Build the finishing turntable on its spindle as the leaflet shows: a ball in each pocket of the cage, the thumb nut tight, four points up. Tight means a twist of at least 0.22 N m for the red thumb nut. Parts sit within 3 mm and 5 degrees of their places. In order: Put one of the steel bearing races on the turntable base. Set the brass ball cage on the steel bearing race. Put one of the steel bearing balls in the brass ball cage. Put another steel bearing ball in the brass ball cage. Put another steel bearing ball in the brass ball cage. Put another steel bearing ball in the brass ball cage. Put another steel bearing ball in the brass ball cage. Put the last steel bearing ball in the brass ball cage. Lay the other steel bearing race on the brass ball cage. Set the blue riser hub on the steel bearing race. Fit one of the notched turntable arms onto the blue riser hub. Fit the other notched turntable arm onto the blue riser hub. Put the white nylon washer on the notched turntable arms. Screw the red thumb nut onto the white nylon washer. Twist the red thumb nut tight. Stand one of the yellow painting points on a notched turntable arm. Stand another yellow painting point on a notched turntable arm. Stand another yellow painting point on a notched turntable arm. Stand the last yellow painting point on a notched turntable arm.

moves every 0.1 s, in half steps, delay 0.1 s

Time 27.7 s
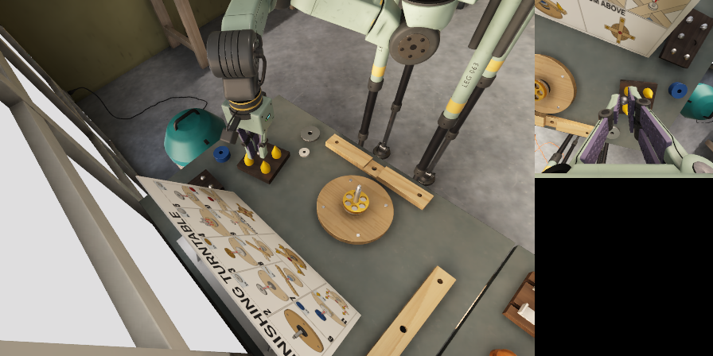C557 R482627349499600500411499546012e496580437

R603492465
R600494465499498498500e493506462
R602496464e485520453
R599500463e493506447
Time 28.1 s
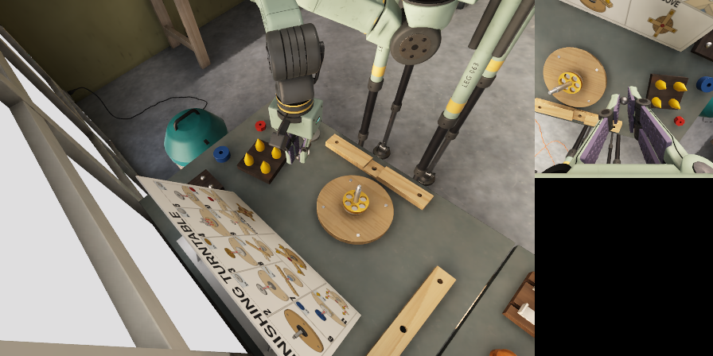C557 R504625342499600500411499546012e497577430

R601504462
R595510464e496504438
R587516468499500498500e491522438
R558524479e493522457
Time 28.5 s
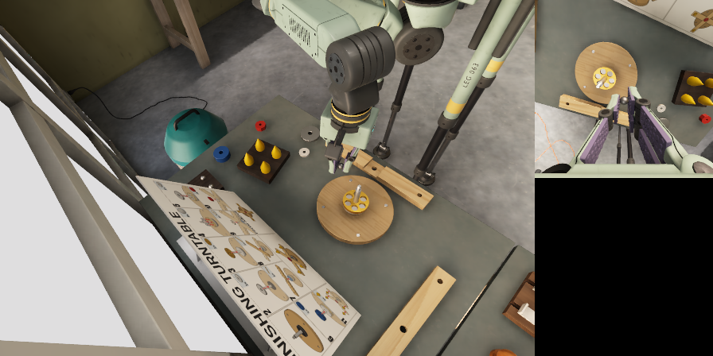C557 R526626334499600501411499545012e496578418

R526526491
R507518497
hold
hold
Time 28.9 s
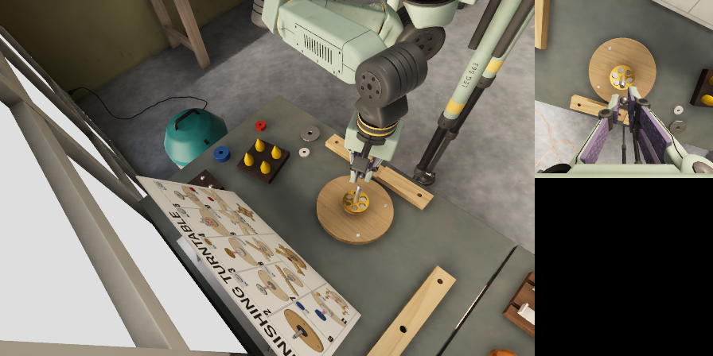C557 R534631331500600500411500545012e495581411

hold
R499524498
R500550497
R500568497
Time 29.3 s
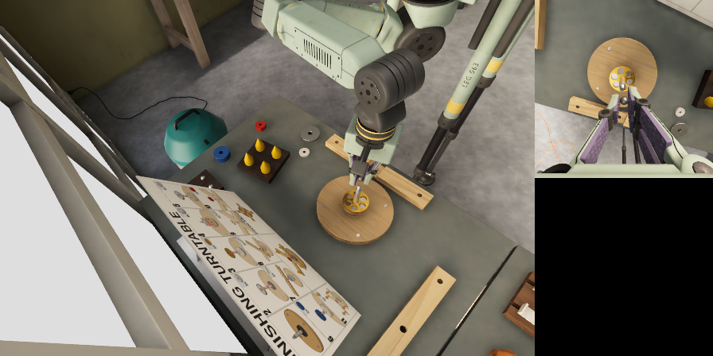C557 R534635331500600500411500545012e495582411

R500572500
R500558500
R500534500
R498516501
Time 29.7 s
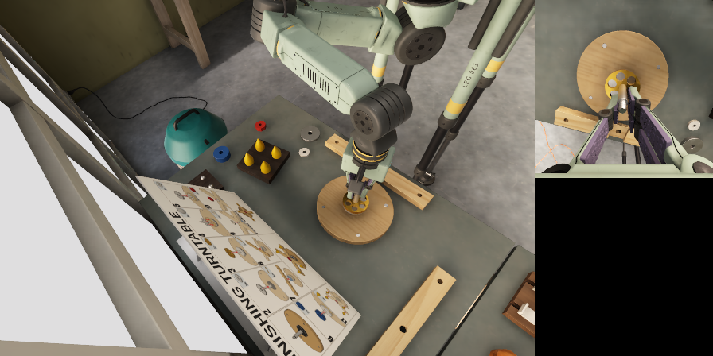C557 R534648331500600500411500545012e493587410

R498506501500500500510
R500502500500500500507
hold
hold
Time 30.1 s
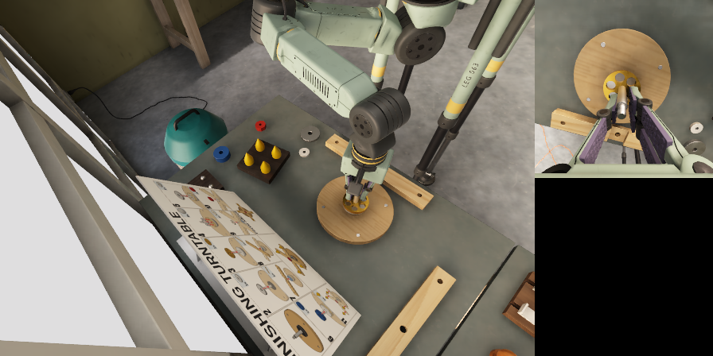C557 R534650331500600500411500545018e492588411

R500494500
R500472500
R500444500
R500418500
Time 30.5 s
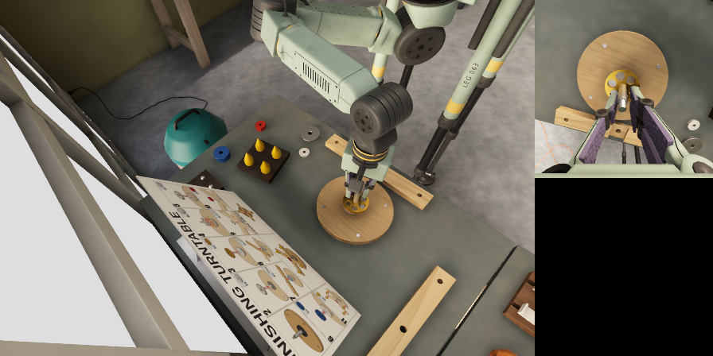C557 R534646331500600500411500545019e493587411

R497406500
R482422507500502500500
R463448515500508500506
R433470526500514500500e497504544
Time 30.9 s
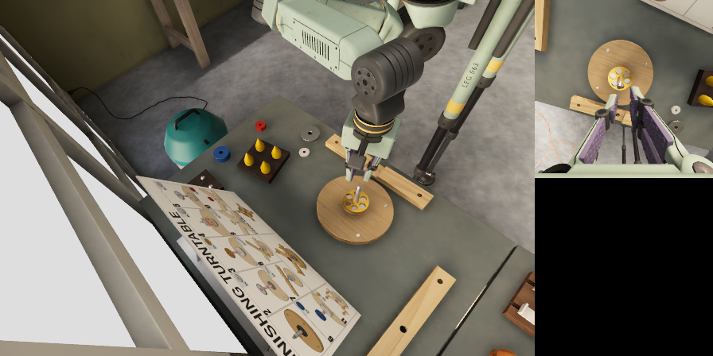C557 R530627332500600499412500548019e495579415

R410486535502520499500
R398496536502524499500
R398500536501526502500
R397504538501526502500
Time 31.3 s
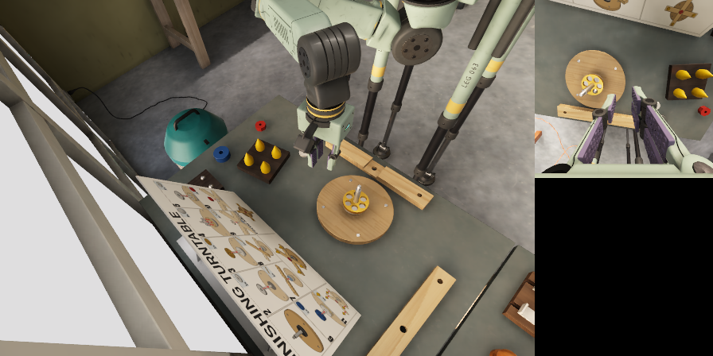C557 R511625339501600500420501560025e494581424

R397508538500526500500
R397512538498528501500
R400514535500526503500
R397516535501524502500
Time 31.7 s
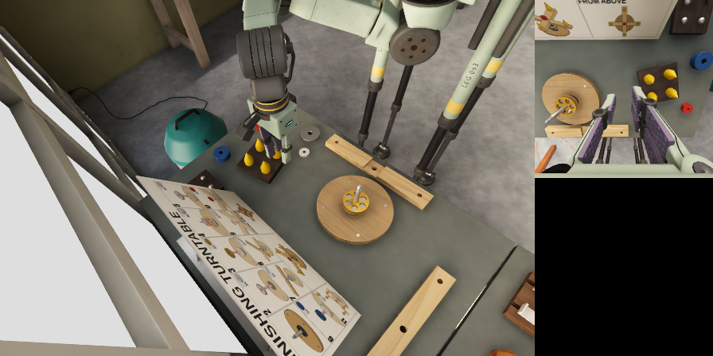C557 R488627347501600499434501575025e495584435

R399518531501520502500
R395524529501514502500
R398528523501506502500
R399534518500502503500
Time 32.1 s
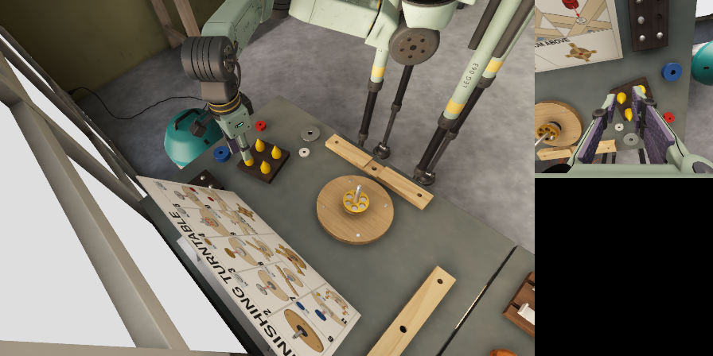C557 R465631354501600500445500583025e494587438

R403540507
R413550485
R428556465
R456546458
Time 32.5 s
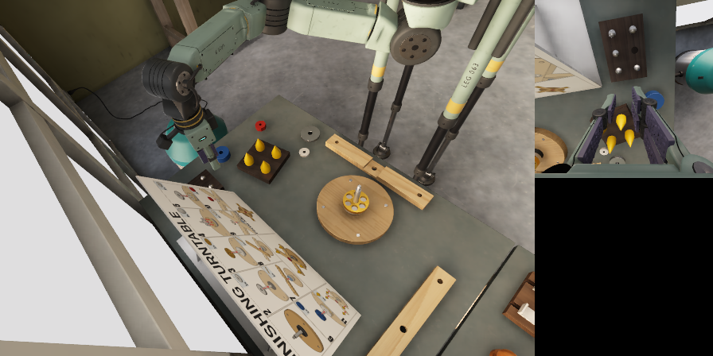C557 R445641354501600500445501584025e491593431

R481530461
R495512475500500503500
R500502490
hold
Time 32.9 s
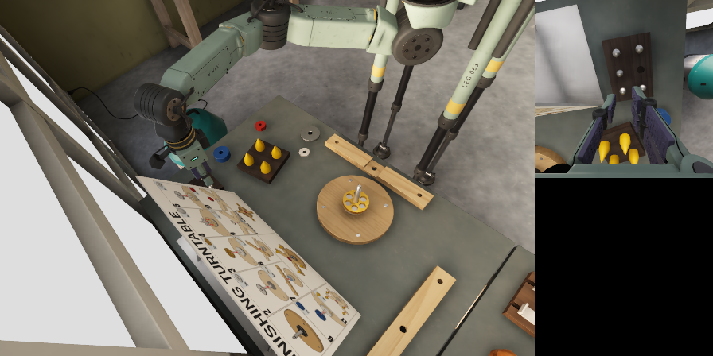C557 R440647348500600500445500584025e490597422

hold
hold
hold
R502516499
R502530499
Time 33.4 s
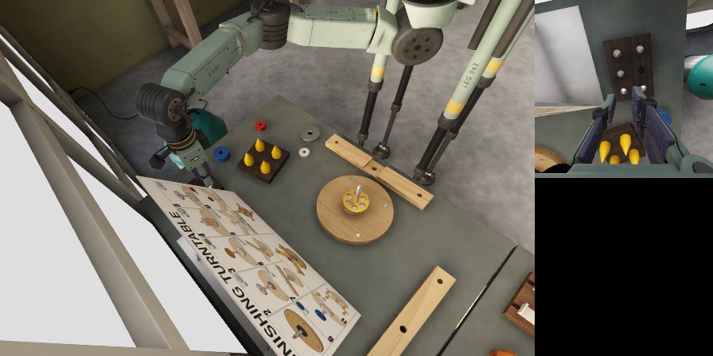C557 R440647348500600500445500584025e490597422

R499538498
R500536500
R500528500
R500520500
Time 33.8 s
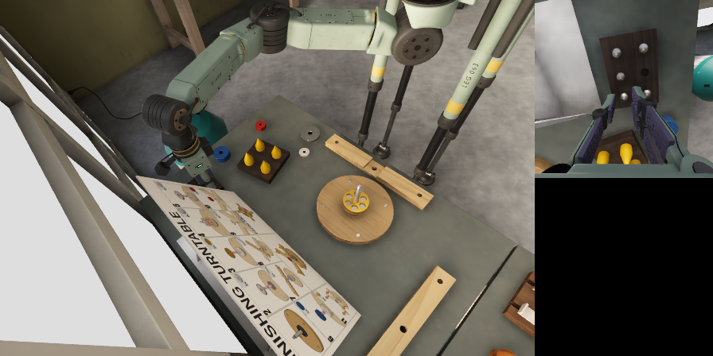C557 R441654347500600500445500584025e489600423

R502510499
hold
R500500500
R500500500500500500483
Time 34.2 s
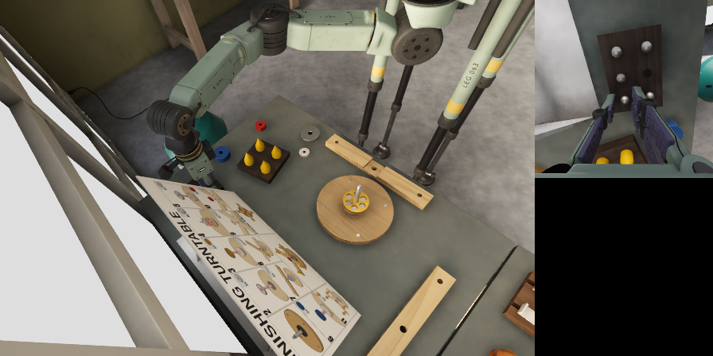C557 R441657347500600500445500584025e489602423

hold
hold
hold
hold
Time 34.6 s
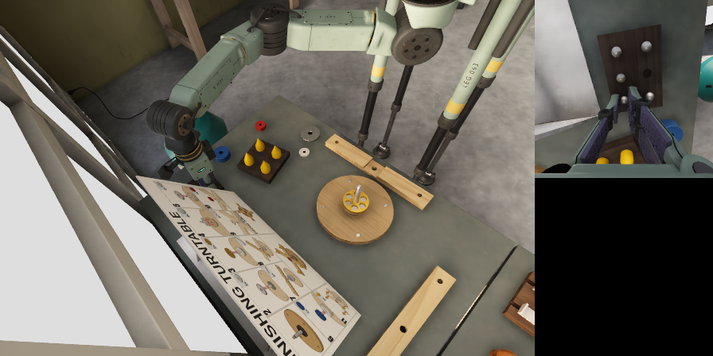C557 R441657347500600500445500584012e489602423

hold
R500496500500500500495
R500476503
R501452507
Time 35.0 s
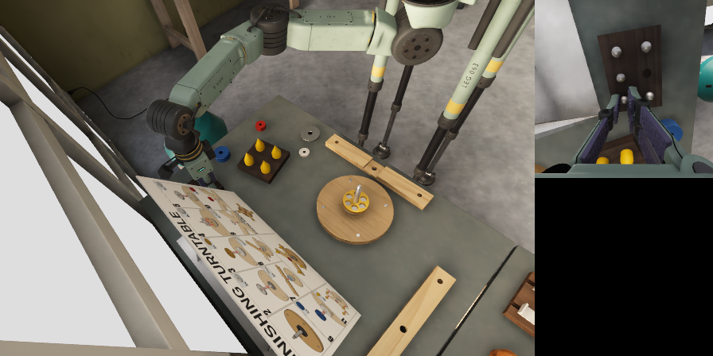C557 R441656347500600500445500584012e489601423

R511434527500502500500
R527426543500504500504
R553432537499504498500e512468552
R578446519500504497500e512476547
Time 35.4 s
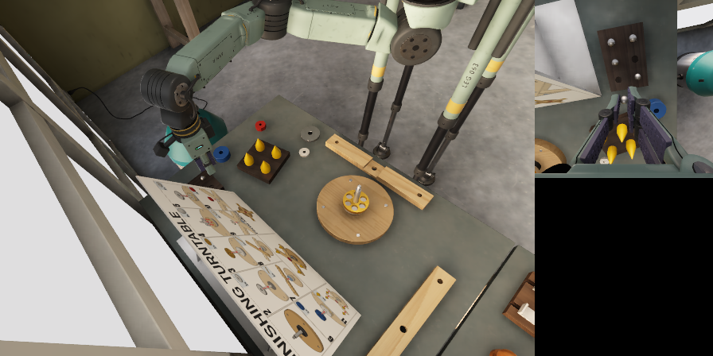C557 R445641354499600499447500585012e491595429

R591462498502506499500
R599472482502506499500
R598480472500506497500
R598484465500506497500
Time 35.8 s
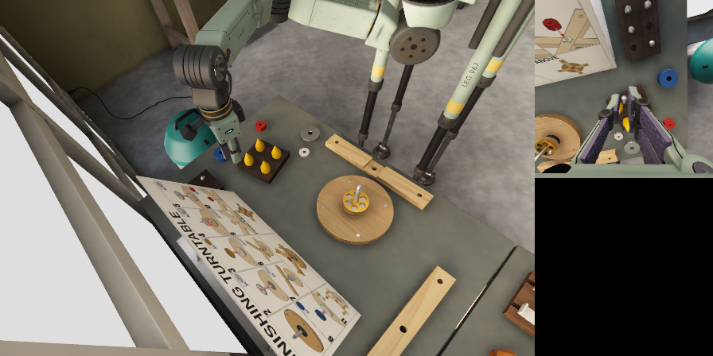C557 R465633352499600500450500587012e493589437

R598486462500506497500
R598488462500506497500
R600490458499506498500
R597492458500504500500
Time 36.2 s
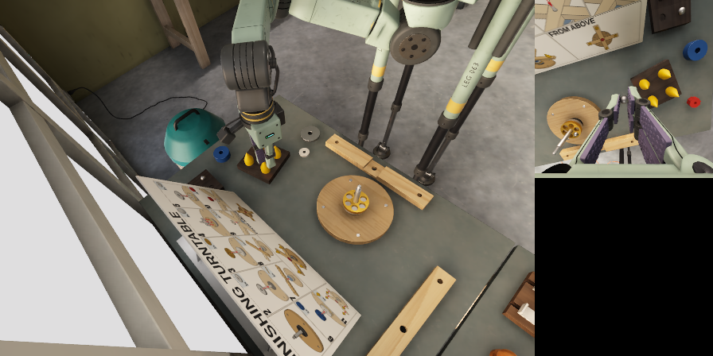C557 R486630344500600500454500589012e494584433

R598492456500504500500
R594494457499506498500
R596496456499506498500
R594498457499504498500e503492441
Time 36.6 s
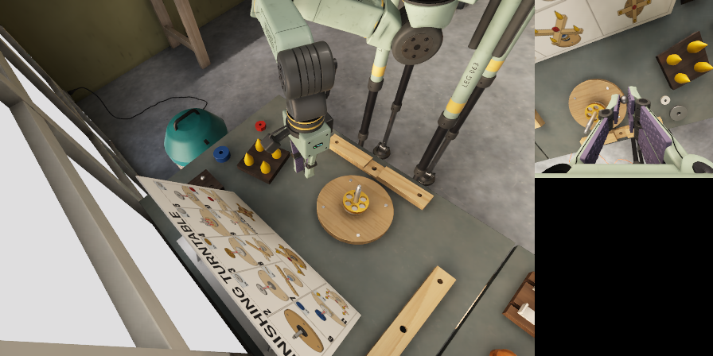C557 R508629335499600500458500591012e495579425

R590500458499504498500e494518433
R581504463e495520437
R551512477e501508460
R526514487e501506482
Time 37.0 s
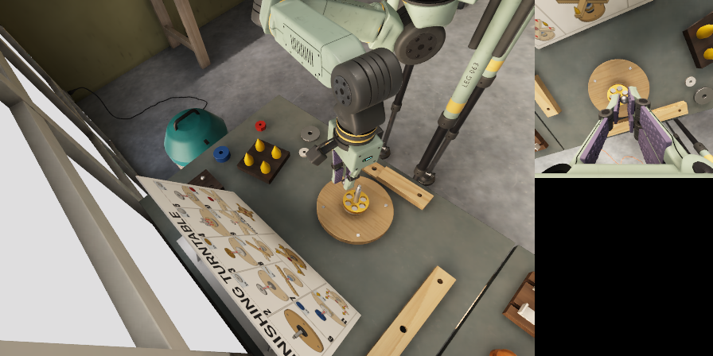C557 R526629326500600500460500592012e495580411

R507510497
hold
hold
hold
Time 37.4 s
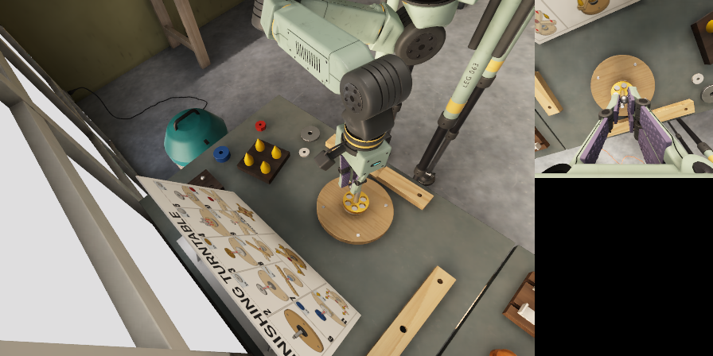C557 R528631326500600500460501592012e495581409

R500524500500502500500
R502550499
R500568497
R499574498
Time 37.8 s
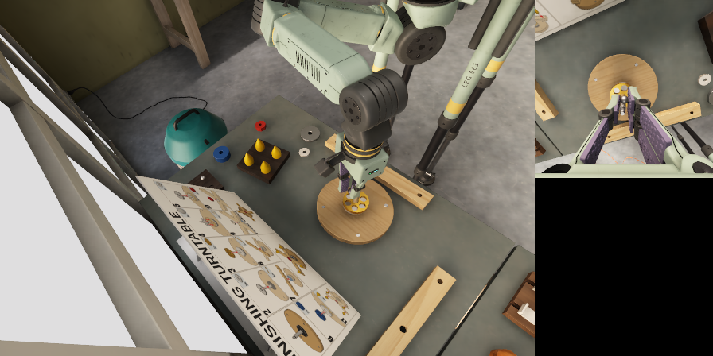C557 R528640325500600500461500592012e494585409

R500558500500500500500
R501536502
R501516502
R500506500500500500510
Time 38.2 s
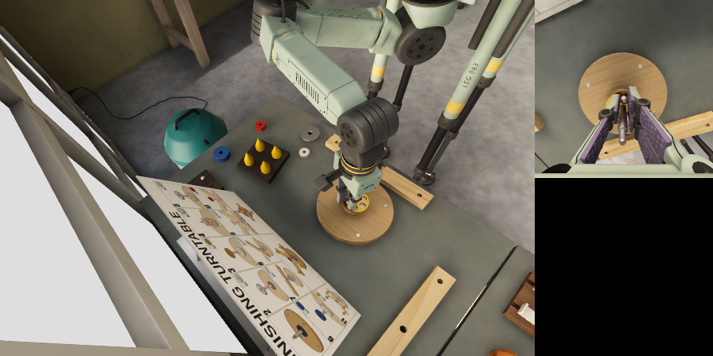C557 R528649326500600500461500592012e493588408

R499500498500500500507
R500500500
hold
R500498500
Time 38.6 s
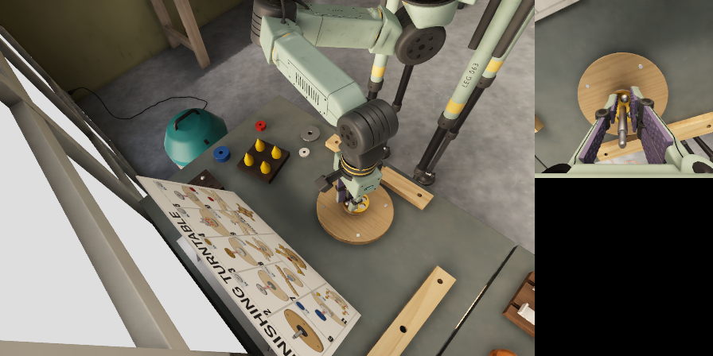C557 R528650325500600500461500592019e493588408

R497482500
R493468503500504500506
R467464516500512500500
R439470529500520500500
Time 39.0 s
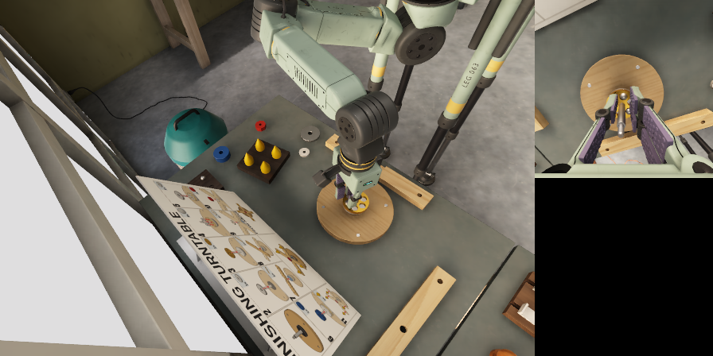C557 R527645326500600500463500593020e493587409

R419480537500526500500
R413488539500530500500e497506557
R413492539502534499500
R415494538502536499500
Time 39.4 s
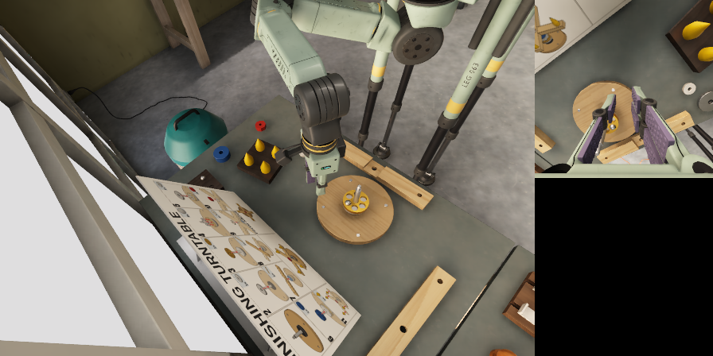C557 R509641334500600500484500599025e493586421

R421496536501536502500
R422498535500536503500
R422500535501536502500
R426502532501534502500
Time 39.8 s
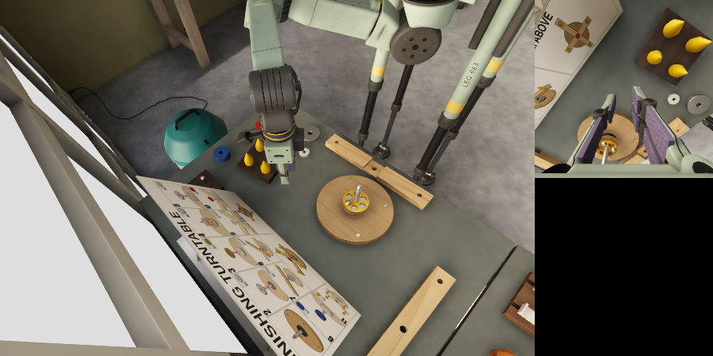C557 R489640343501600500515500599025e494586433

R424502530501536502500
R424502530500536500500
R423504532498534501500
R421504530500536503500
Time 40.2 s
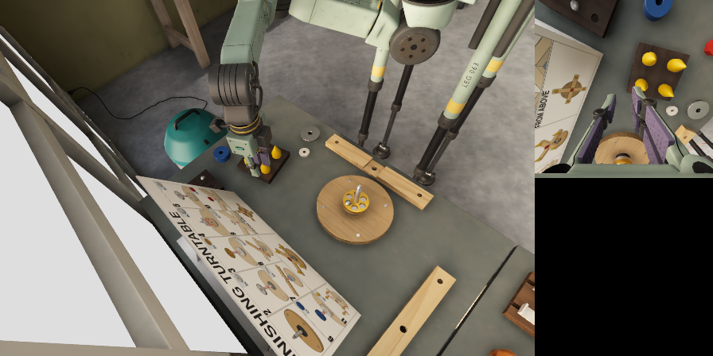C557 R474641349501600500538500593025e494586436

R420506529501536502500
R415508528500534500500
R412512525500534500500
R408514520500534503500
